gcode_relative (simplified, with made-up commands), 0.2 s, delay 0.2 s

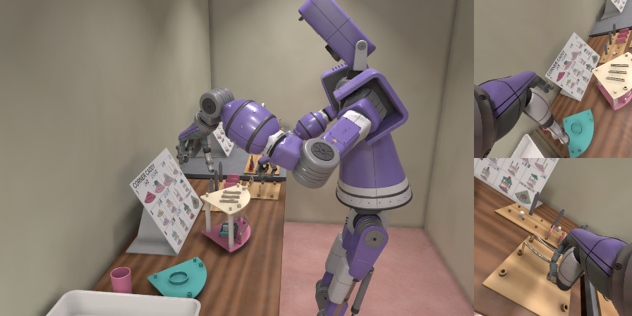R 336 -410 849, 8 9 -99, 100 2 8, 0, tips 17 37 106, 19 53 108, 6 44 66, -10 41 58. L 477 317 1172, 1 0 -100, -82 57 0, 96, tips 15 12 123, 24 -105 124, 6 -106 125, -10 -41 66. Base. Camera 202 1408 1566, 14 -94 -32, -99 -14 -1

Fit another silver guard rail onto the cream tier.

T1 G91 G1 X1.2 Y14.4 Z37.8 A-0.1 B0.2 C-0.1 S0.1
